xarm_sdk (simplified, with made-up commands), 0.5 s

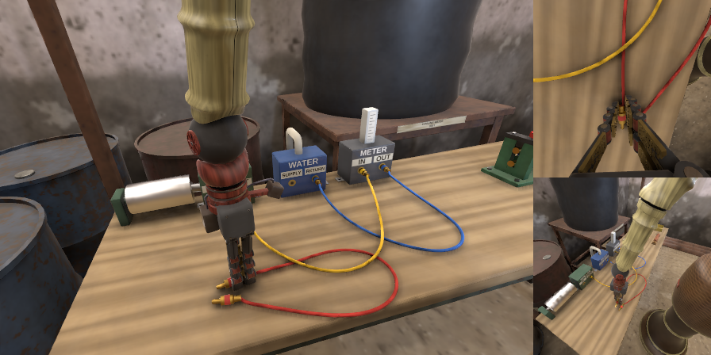R 505 227 862, 0 0 -100, -98 -19 0, 13. Base. Camera 133 233 1260, 87 -17 -47, -22 -97 -7
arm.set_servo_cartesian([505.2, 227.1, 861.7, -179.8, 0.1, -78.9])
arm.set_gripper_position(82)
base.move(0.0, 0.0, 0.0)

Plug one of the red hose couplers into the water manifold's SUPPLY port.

arm.set_servo_cartesian([509.2, 222.0, 882.9, -179.8, 0.0, -79.6])
arm.set_gripper_position(2)
base.move(0.1, 0.0, 0.0)
